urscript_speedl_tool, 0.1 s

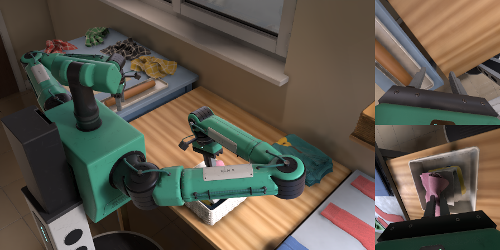R 87 965 955, 20 96 -21, -66 29 70, 11. L -309 971 1379, 0 100 -1, -4 -1 -100, 60. Base. Camera 1114, 0 62 78, 100 0 0

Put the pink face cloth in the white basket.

speedl(in_tool([-0.002, 0.078, 0.039, 0.06, 0.00, 0.00]), a=5) # right
rq_move(241) # right
speedl(in_tool([0.000, 0.000, 0.000, 0.00, 0.00, 0.00]), a=5) # left
rq_move(116) # left
set_base([0.000, 0.000, 0.00])
